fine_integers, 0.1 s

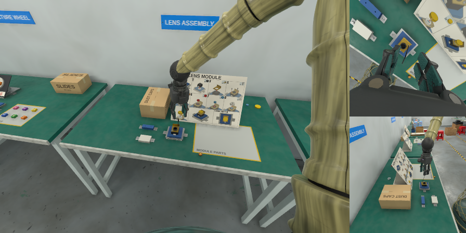R 725 -194 162, 4 -1 -100, 3 -100 1, 46. Base. Camera 133 -22 667, 73 -19 -65, -25 -97 0
72474,-19437,16217,31339,542,608,4575,0,0,0

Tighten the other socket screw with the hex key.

72381,-19435,16160,30174,8088,663,4577,-1,3,0
